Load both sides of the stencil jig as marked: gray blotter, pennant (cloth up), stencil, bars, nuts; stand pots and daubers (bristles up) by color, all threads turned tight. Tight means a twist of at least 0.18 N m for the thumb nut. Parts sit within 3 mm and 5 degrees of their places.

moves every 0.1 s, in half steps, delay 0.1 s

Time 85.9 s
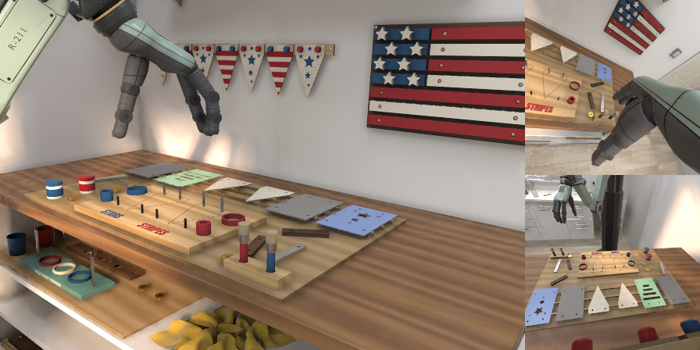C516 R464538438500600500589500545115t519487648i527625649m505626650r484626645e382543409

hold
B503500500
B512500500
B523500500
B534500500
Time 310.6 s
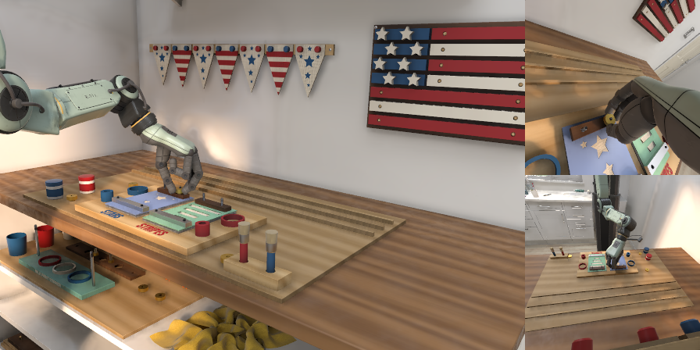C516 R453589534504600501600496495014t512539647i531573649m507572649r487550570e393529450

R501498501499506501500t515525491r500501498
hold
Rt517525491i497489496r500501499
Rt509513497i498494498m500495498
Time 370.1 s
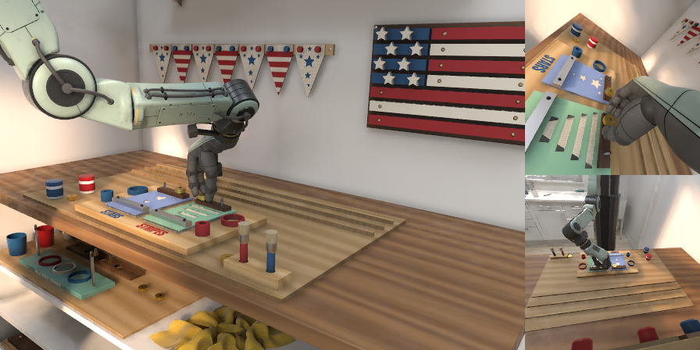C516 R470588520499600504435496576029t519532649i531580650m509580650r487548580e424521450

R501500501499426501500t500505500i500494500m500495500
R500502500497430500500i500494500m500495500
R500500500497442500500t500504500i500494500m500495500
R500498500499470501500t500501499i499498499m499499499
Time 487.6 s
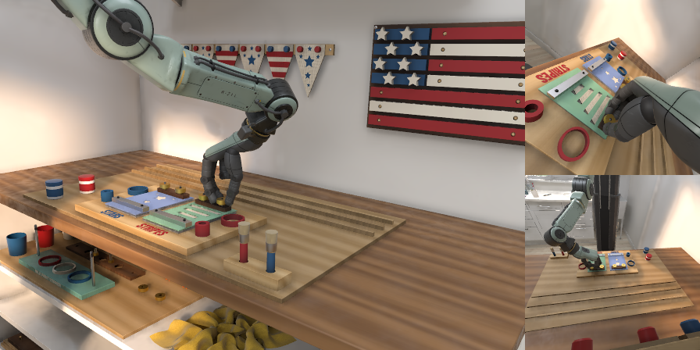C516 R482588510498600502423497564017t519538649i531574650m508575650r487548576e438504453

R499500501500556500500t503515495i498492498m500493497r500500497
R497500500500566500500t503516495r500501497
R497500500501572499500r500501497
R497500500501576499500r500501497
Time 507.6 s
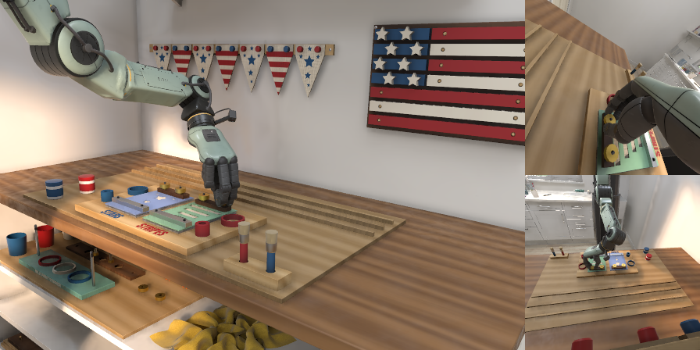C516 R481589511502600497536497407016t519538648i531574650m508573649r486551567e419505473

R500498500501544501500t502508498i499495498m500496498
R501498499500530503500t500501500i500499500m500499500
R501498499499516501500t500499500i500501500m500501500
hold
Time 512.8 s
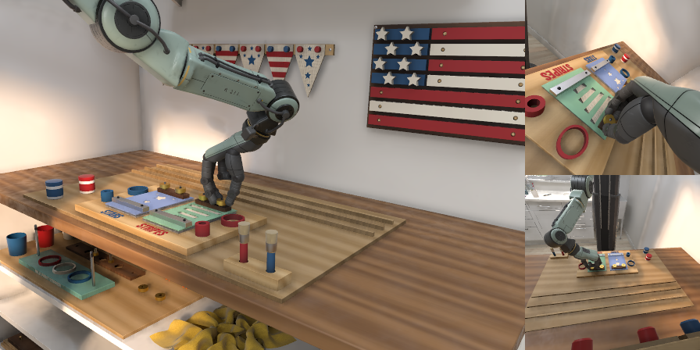C516 R482589510497600502418497558017t519537648i531573650m508574649r487548576e443500456

R500498500500544500500m500495498r500500497
R500498500500548500500t502511497m500494498r500500497
R500500500501558499500t503512497i498493498r500501497
R499500499501568499500r500501497
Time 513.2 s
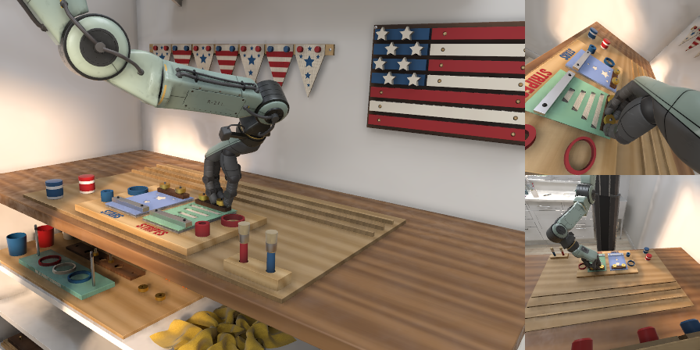C516 R481589511498600502446497584017t519537648i531572650m508573649r487549572e430511447

R499500499500572500500r500501497
R499500499500574500500r500501497
R499500499501574499500
R499500499501570499500i499492497r500502499
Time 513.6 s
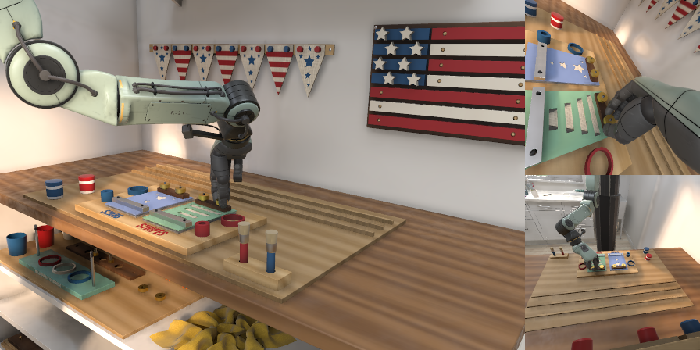C516 R481589510499600503499497600017t519537648i531573650m508573649r487550568e412520438

R497500500499564499500
R497500500499560499500
R499500499499556499500
R499500499499552499500
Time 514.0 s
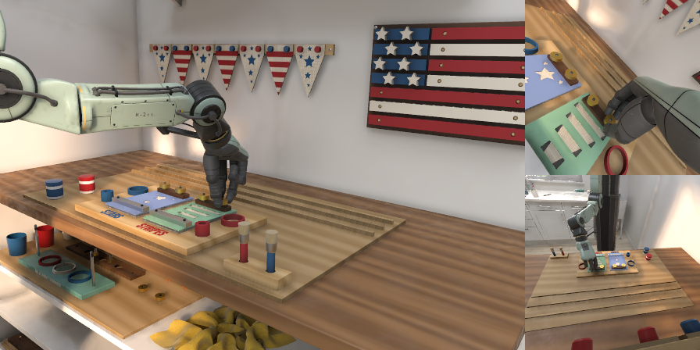C516 R481589510501600503544497590017t519537648i532572650m508574649r487552568e400524433

R497500500499550499500
R497500500500548500500
R497500500500546500500
R500500500499546499500t504512497i498493498
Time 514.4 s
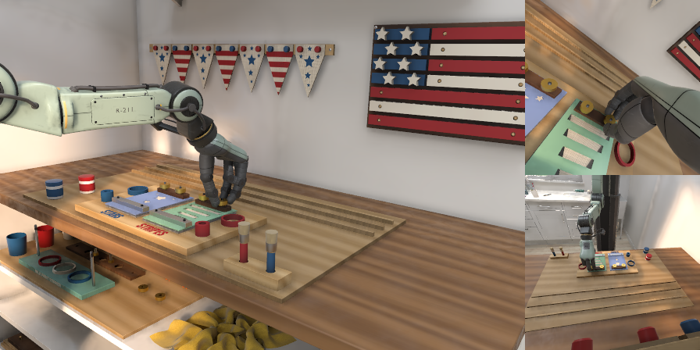C516 R481589510501600503574497568016t519537648i532572650m508574649r487552568e394525431

R500500500499546499500
R497500500499546499500
R499500501497548500500
R499500501497552500500
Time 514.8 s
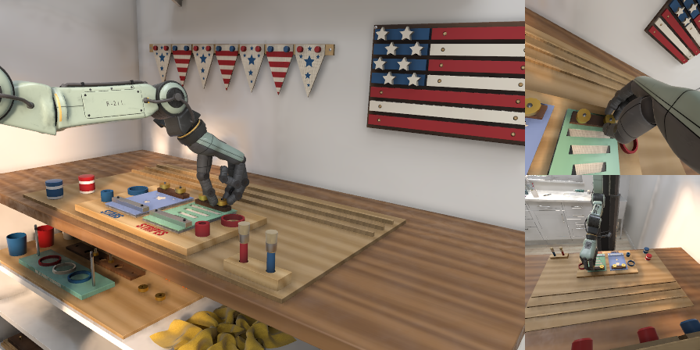C516 R481589510503600502593497538017t520538648i531573650m508573649r487552568e394525432

R499500501500554500500
R499500501500556500500
R499500501499560501500
R500500503499564501500
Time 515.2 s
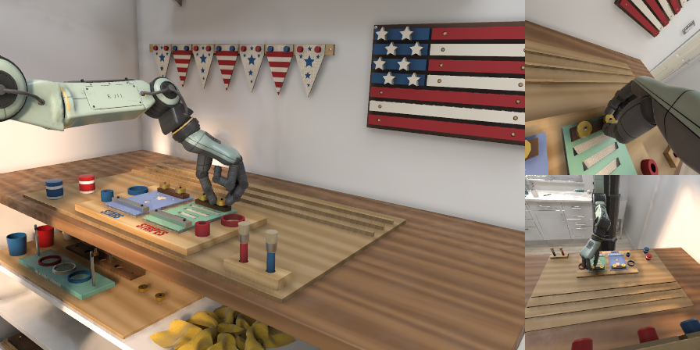C516 R481589511503600501600497495017t520538648i531573650m508573649r487552568e397523439

R500500503499570501500
R500500503496576501500
R500500503496580501500
R501500501497578503500
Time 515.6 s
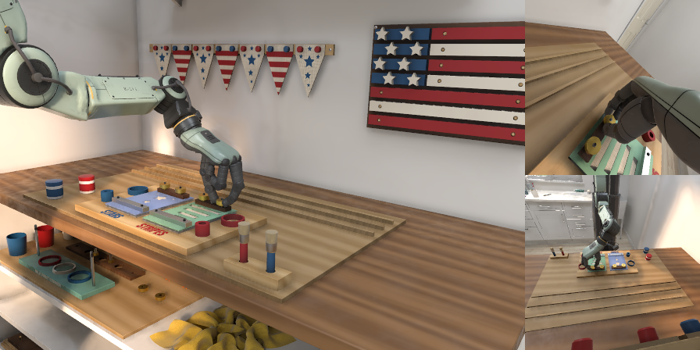C516 R481589511503600499582497443017t519538648i531573650m508574649r487552568e405518454

R500498500499578501500
R500498500499572501500
R500498500499562504500t506512497m499493497
R500498500499554504500
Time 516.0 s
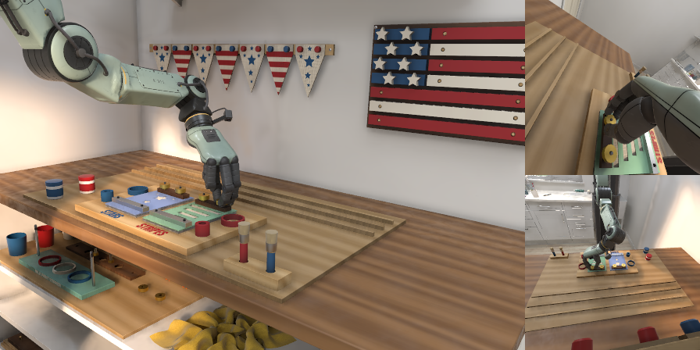C516 R481589511502600498542497409017t517538648i531572650m508574650r487552568e417507470

R500500500499552501500t507512497
R499498499499542501500t504506499i499497499m500496499
R499498499500526503500t501500500i500501500m501500500
R497498500500512503500t501500500m500501500
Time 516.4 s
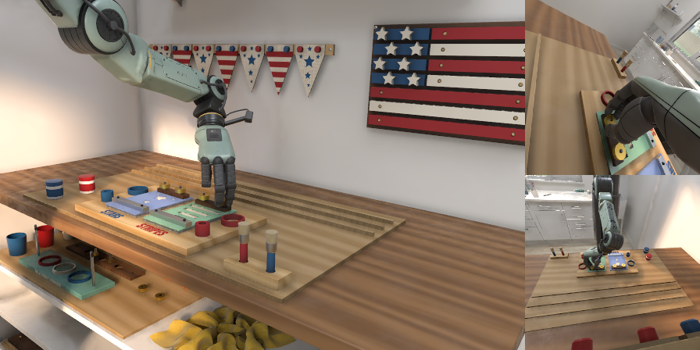C516 R481589511500600497514497401018t515537648i532573650m508575650r487552568e426497480

R497498500500506500500t502499500m500501500
Ri499500500m500501500
Rt501499500i500501500m500502500
Rt501496500i500504500m500504500
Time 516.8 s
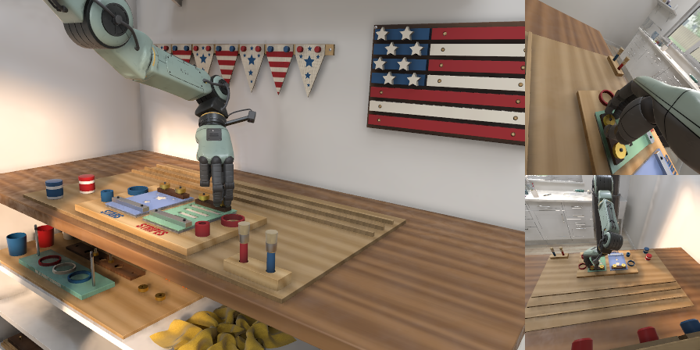C516 R481589511500600497511497401022t516535648i531575650m508577650r487552568e427496480

Rt501496500i500504499
Rt501498500r500499501
R500500500500494500500t501500500i500502500r500498506
R500500500500476500500t502499500i499503500m500501500r500497508
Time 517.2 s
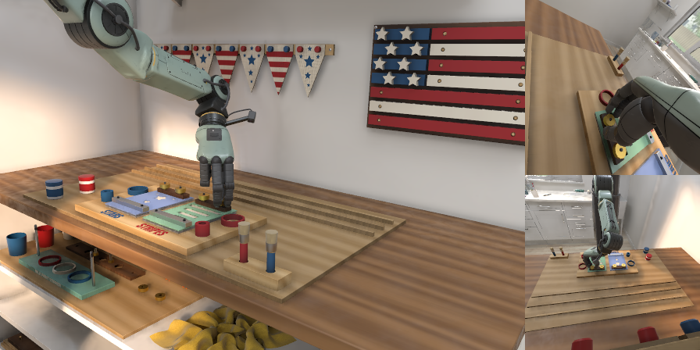C516 R481589511500600497513497401028t517532648i531579650m508580650r487550570e426496480

R500500500500460500500r500498508
R499498499500454500500m500501500r500499505
R499498499501452499500r500500503
R499500499501444499500r500500502
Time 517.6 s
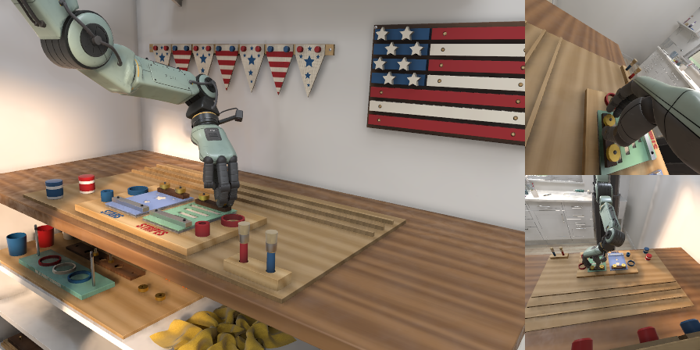C516 R481588511501600497544497410031t519531648i530582650m508581650r487548578e416508470

R499500499500432500500
R499500499500426500500
R500502497501424499500
R500502497501422499500
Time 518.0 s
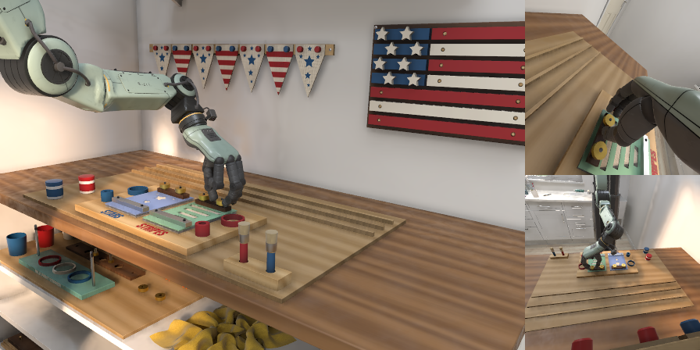C516 R481588511501600498584498446031t519531648i530582650m508581650r487548579e405518454

R500500497501424499500
R500500500501430499500
R500502500503434500500
R500502500503438500500
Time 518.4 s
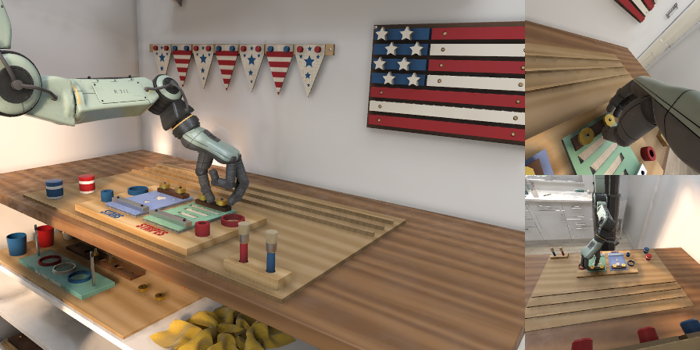C516 R481588511502600499600498498031t519531648i530582650m508581650r487548579e397523439

R501500499503442500500
R501500499503446500500
R501500499503450500500
R500502500503452500500
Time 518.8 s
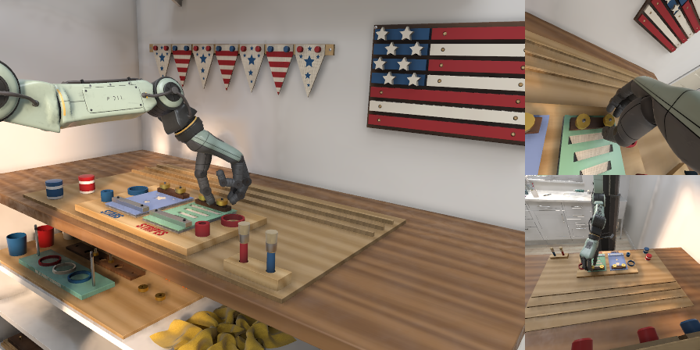C516 R481588510502600501592498539031t519531648i530582650m508581650r487548579e394525432

R500500500501452499500
R501502499500460500500t500501501i500498501m500497500
R501504499500480500500t500504501i500496501m500495500
R500506500i500495500m500495500
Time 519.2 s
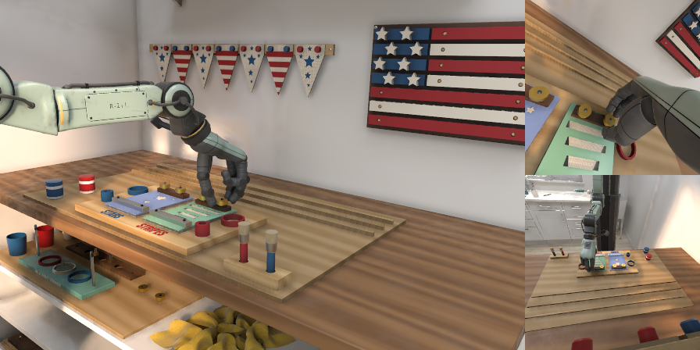C516 R481589510503600502578497563028t519532649i530580651m508578650r487548579e394525431

Rt500506500i500493500m500495500
Rt500506500i500493500m500495500
Rt500503500i500494500m500500499
Rt501509497i499495498m500496498
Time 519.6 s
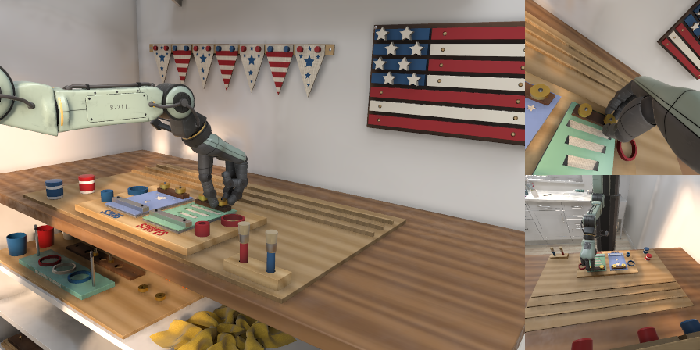C516 R481589510503600502578497563019t519536650i531574651m508575650r487548579e394525431

Rt502519494i499491496m499491496r500500497
R500500500500504500500t502521493i498490496m499489496r500500496
R500498500500518500500
R500498500500530500500i498490497r500500497
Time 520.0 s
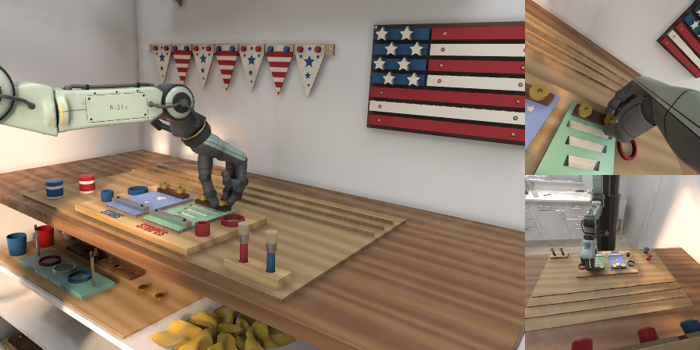C516 R481589510502600502582497558016t519538649i531573650m508574649r487548576e394525431

R500498500500536500500r500500497
R500498500500536500500r500500497
R500498500500538500500t505519494r500501497
R501498499500540500500t507522493i498489497m500489496r500501497
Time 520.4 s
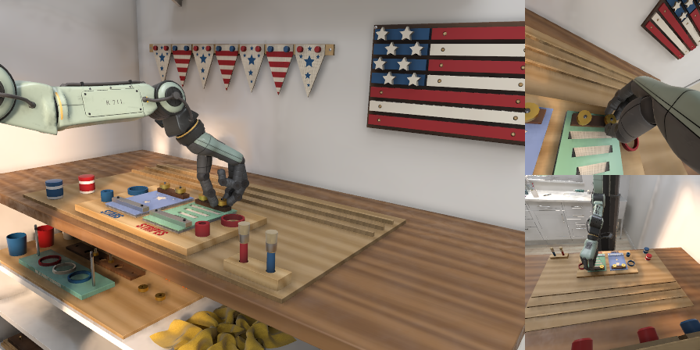C516 R481589511503600501594497533015t515539648i531572650m508574650r487549572e394525433

R501498499500542500500t509525492i497488496m500487495r500501497
R501498499500546500500t511527490i497488495m499486494r500501497
R501498499499550501500t513527490r500501498
R500498497499544501500t515527491r500502499
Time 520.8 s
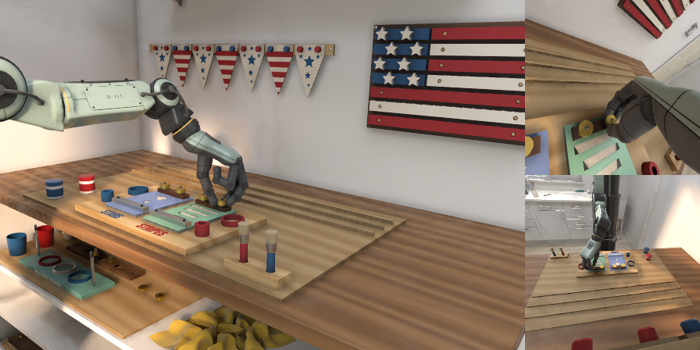C516 R481589511503600501600497501014t510539648i531569649m508575650r487550568e396524438

R500498497500524500500t517528490m499485493r500502499
R500498497500508500500
Rt519528490
hold
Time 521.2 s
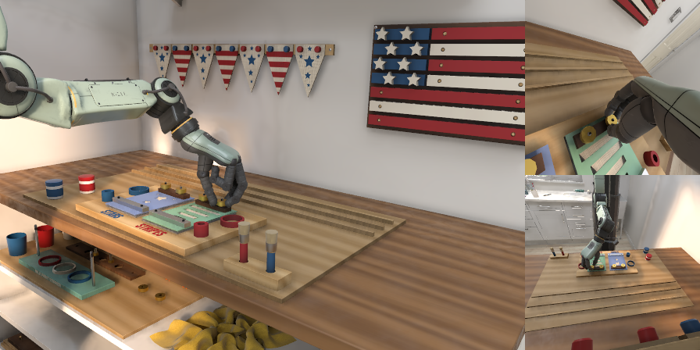C516 R481589511503600500600497491014t510540647i531569649m507575650r487552567e397523440

Rt514518495i498494498m500489496
R501496501t503504499i500498499m500497499
Rt500499500i500501500m500501500
hold
Rt501500500i500501500
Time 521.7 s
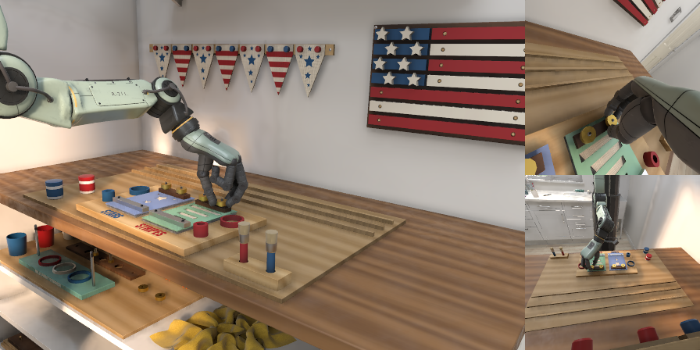C516 R481589511503600500600497491017t509537648i532570649m507577650r487552567e397523440

Rt501500500i500501500m500501500
Rt501497500i500504500m500503500
Rt506493500i500510500m500507499r500498504
Rt509493501i499509501m501505500r500497507
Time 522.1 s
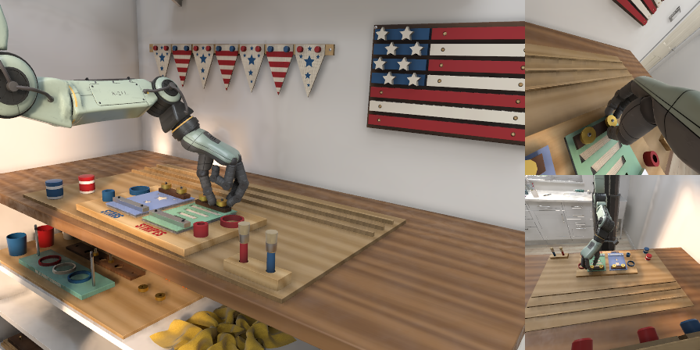C516 R481589511503600500599497490025t511534648i532576649m507581650r487551568e397523441

Rt507497501m501502500r500497508
R499500496499484501500m501499500r500499507
R498498493499460501500t502501500m500498500r500500505
R498496490500446500500r500500503
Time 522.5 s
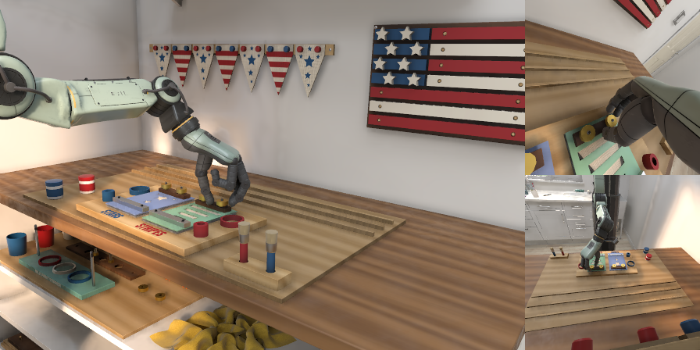C516 R481589510502600500600498504032t518530649i531581650m508582650r487549578e396524437

R498496493501446499500
R500500497501448499500
R501500499501450499500
R503500500500452500500
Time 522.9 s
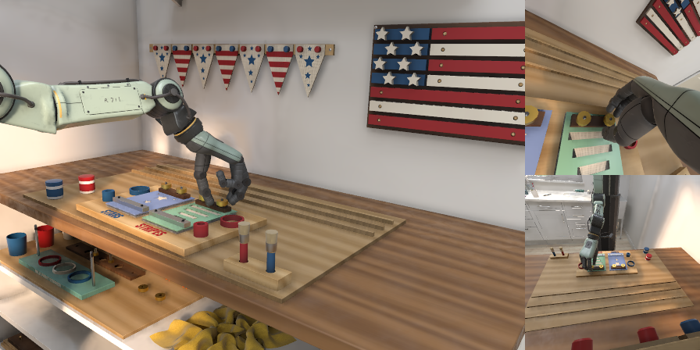C516 R481588509503600501590497543031t519531649i531581650m508581650r487548579e393525431

R500502500500458500500t501502500i500497500m500498500
R500502500501474501500t501505500i500494500m500495500
R500504497i500494500m500495500
Rt500504500i500494500m500495500
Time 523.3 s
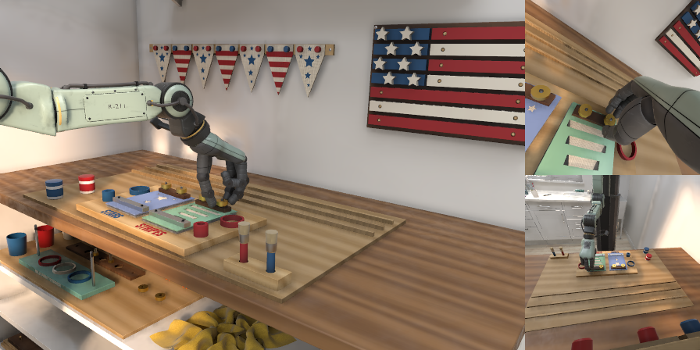C516 R481589509502600502579497561023t520535648i531576650m508577650r487548579e393525430

R500502500t500503500i500494500m500495500
Rt500504500i500499499m500500499
Rt500506498i499496498m500497498
Rt501516495i499492497m500492496r500500497
R499502499500504500500t502525491i498486496m499487495r500500496
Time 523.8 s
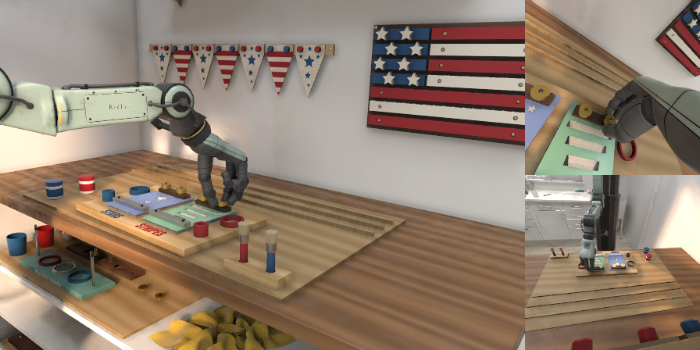C516 R481589509502600502580497561019t520537648i531574650m508576650r487548579e393525430

R500500500500516500500t502525491i498486495m499486494
R500500500500528500500i497486495r500500497
R500500500499534499500r500500497
R499500499499536499500r500500497
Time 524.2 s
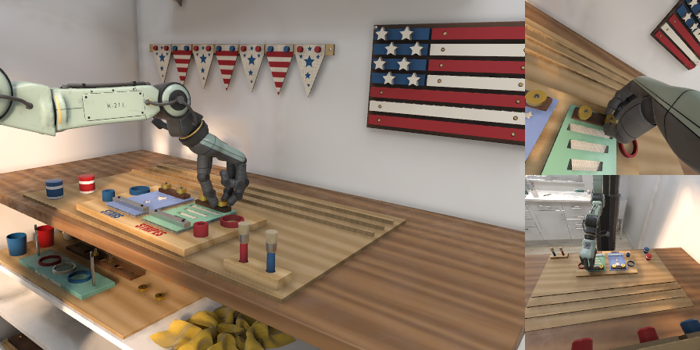C516 R481589509502600502588497548016t518539648i531572649m508575649r487549574e393525431

R500500500500538500500t505524492r500501497
R501500499500540500500
R500500497500542500500t509524491i498488496r500501497
R500500497500544500500
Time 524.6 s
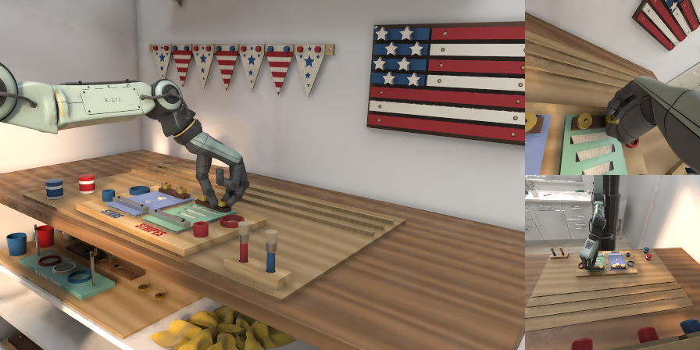C516 R481589510503600501598497521014t514539647i531571649m508575649r487550571e394524434

R500500497497548500500t512524491m499485494r500501498
R501498496497546500500
R501498496499530501500t514523492r500502499
hold
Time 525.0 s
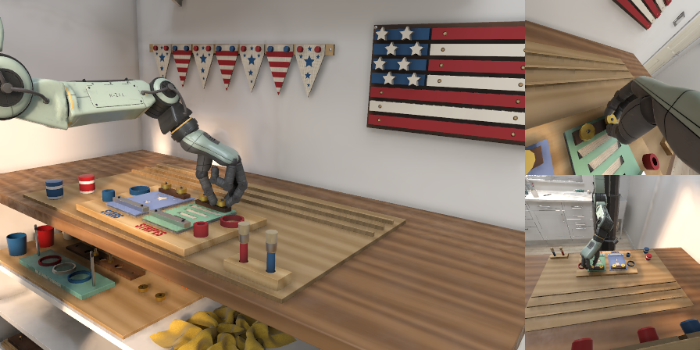C516 R481589510504600500599496490014t513540647i532569649m508576650r487551568e397523440

hold
Rt515524491
Rt512519494i498493497m500488495
Rt504506499i499498499m500496499
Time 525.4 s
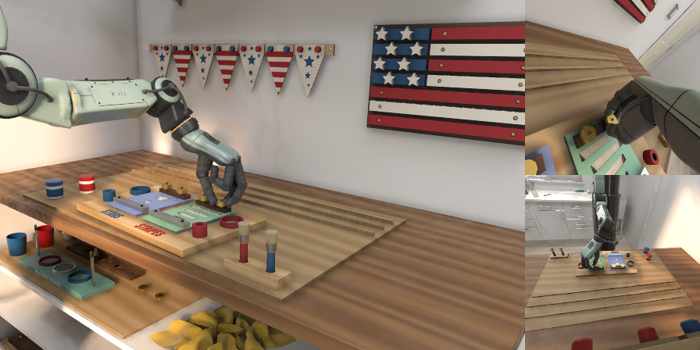C516 R481589509503600499599497488014t513539647i532569649m508576650r487552568e397523440

R500498500t499500500i500501500m499500500
Rt500499500m499500500
R500498500i500501500m500500499
Rt502499500i500501500m501501500
Rt501498500i500503500m501503500
Rt503493500i500510500m500507499r500498503
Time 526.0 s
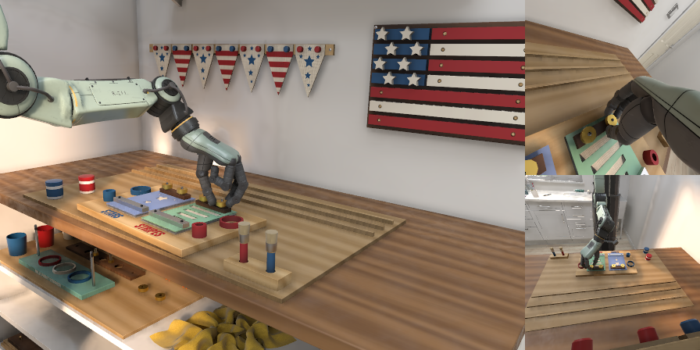C516 R481589510503600499599497487020t513536647i532572649m508579650r487552568e397523441

Rt505493500i499513500m500507499r500499506
Rt505495501i499509501m500503500r500499506
R496488501i499503501r500499506
R486462503t502496501i499503500m500503500r500498505
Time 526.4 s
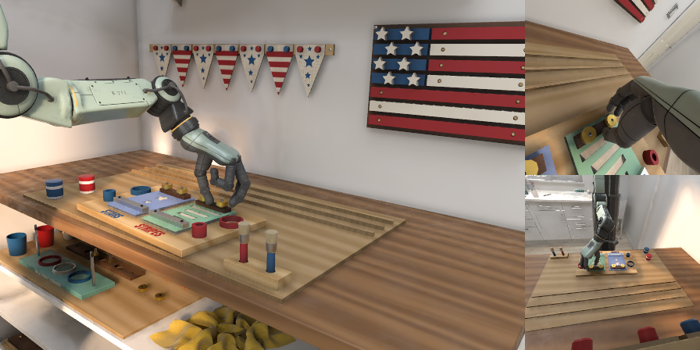C516 R481588510503600499599497487036t518529648i531584650m508585650r487550575e397523441

R463454512t501493501i500506500m500507500r500498504
R433472524t501491500i500509500m500508500r500499503
R411490531i500506500
R406498534
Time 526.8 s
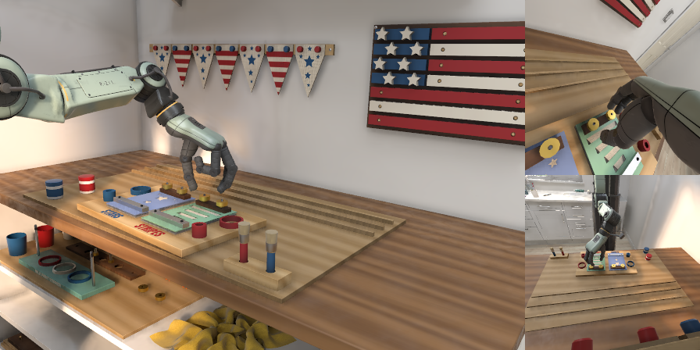C516 R467581514503600500599497487052t519521649i531592650m508593650r487548580e393524439

R404502536
R404502533500502503500
R404502533
R404502536
